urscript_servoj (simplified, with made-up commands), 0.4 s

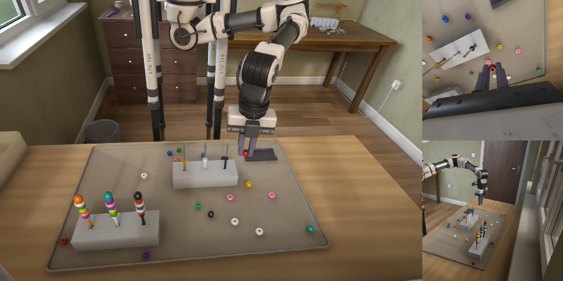R joints -70 107 93 107 -105 -82 -26, 705 134 933, 1 1 -100, 16 99 1, 15. Torso joints 614. Base. Camera 1180 -34 1366, -76 12 -63, 11 99 5
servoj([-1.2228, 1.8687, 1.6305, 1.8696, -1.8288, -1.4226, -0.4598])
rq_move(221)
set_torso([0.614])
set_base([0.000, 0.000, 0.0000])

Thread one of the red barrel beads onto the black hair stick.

servoj([-1.2704, 1.8998, 1.5030, 1.9978, -1.8964, -1.4874, -0.7164])
rq_move(254)
set_base([0.000, 0.000, -0.0002])
